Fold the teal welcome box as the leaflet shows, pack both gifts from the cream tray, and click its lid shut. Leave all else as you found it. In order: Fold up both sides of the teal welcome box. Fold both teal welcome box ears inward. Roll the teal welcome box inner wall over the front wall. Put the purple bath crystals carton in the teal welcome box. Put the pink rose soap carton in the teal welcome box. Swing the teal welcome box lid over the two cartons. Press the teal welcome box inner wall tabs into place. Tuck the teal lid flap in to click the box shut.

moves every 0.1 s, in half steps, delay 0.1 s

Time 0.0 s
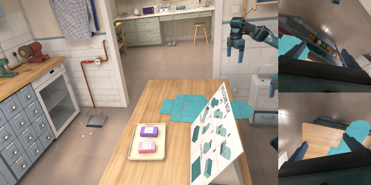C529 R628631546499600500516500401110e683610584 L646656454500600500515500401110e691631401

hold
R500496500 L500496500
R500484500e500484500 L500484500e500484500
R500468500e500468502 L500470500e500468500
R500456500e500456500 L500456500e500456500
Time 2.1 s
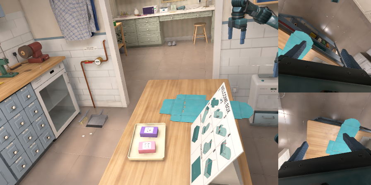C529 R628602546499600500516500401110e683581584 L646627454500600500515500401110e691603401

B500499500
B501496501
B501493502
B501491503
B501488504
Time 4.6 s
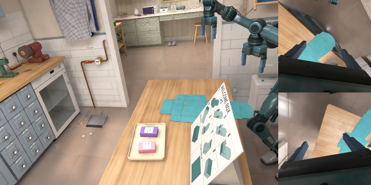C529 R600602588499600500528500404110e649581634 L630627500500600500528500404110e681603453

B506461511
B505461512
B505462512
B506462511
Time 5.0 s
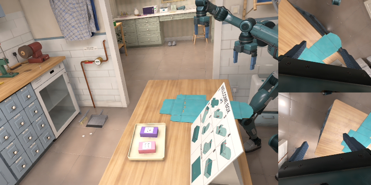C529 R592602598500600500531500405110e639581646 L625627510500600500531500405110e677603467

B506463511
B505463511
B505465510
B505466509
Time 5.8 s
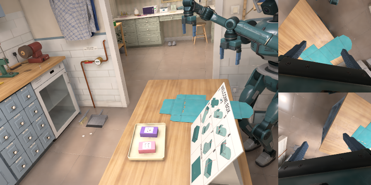C529 R575602618500600500538500407110e620581668 L614627533500600500537500407110e669603491

B504475507
B503477506
B503480506
B502482506
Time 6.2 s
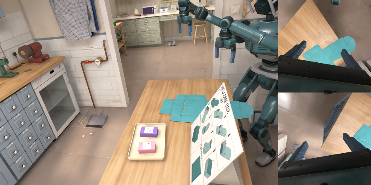C529 R569602624500600500540500408110e612581675 L609627540500600500539500408110e665603500

B502484505
B502486504
B502489503
B501492502
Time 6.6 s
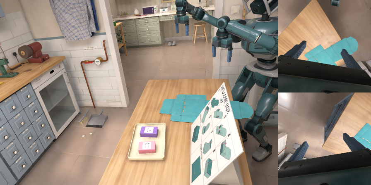C529 R565602628500600500541500409110e607581680 L607627544500600500541500409110e663603505

B500494501
hold
B500498502
B501496507
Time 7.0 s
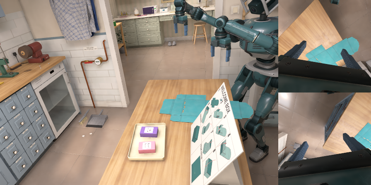C529 R564602630500600500541500409110e606581682 L606627546500600500541500409110e662603507

B501492515
B500488522
B500483530
B501478537
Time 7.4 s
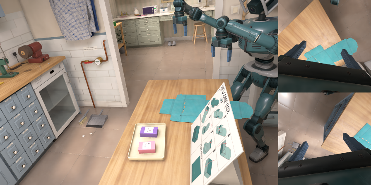C529 R562602627500600500545500411110e602581680 L607627545500600500545500411110e665603508

B501475544
B501472549
B501469555
B502467559
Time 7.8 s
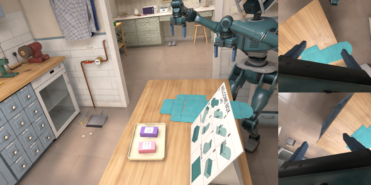C529 R557602617500600500556500417110e589581676 L612627542500600500556500417110e675603513

B502465563
B502464564
B502463566
B503462567
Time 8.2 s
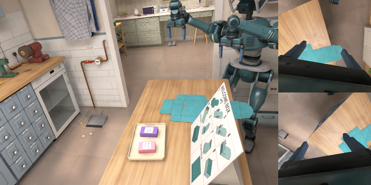C529 R551602603500600500571500429110e573581666 L620627539500600500570500429110e687603522

B503462566
B502464564
B502465562
B502467559
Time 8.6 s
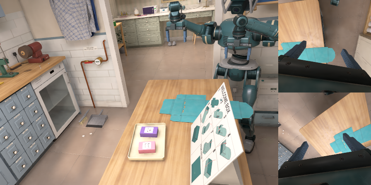C529 R548602586500600500583500445110e557581652 L628627537500600500583500445110e697603534

B501470553
B501473549
B501476543
B501480536
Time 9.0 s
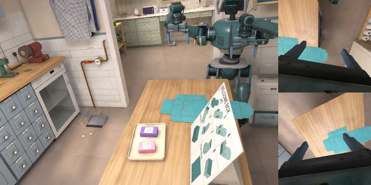C529 R549602572500600500591500459110e546581639 L636627537500600500591500459110e704603546

B500484528
B500488522
B500492514
hold
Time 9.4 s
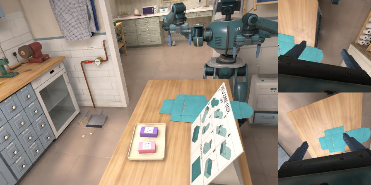C529 R550602564500600500595500468110e541581630 L640627538500600500595500468110e707603552

B500498501
B500497500
B500495500
B500492500
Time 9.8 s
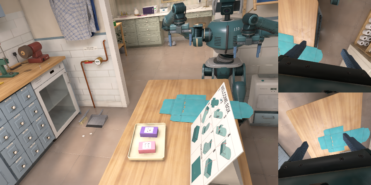C529 R550602564500600499595500469110e540581630 L640627538500600500595500469110e707603553

B500489500
B500487500
B500485500
B500483500
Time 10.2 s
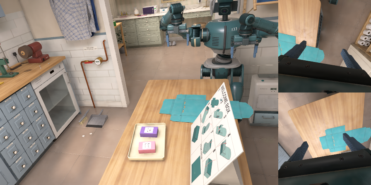C529 R546602565500600499595500469110e536581631 L636627539500600500595500469110e703603555

B500481500
B500479500
B500477500
B500475500
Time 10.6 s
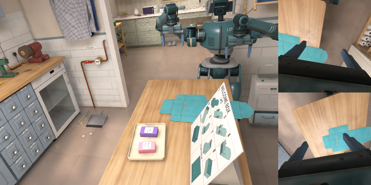C529 R538602567500600499595500469110e528581633 L628627542500600500595500469110e695603557

B500473500
B500471500
B500470500
B500468501
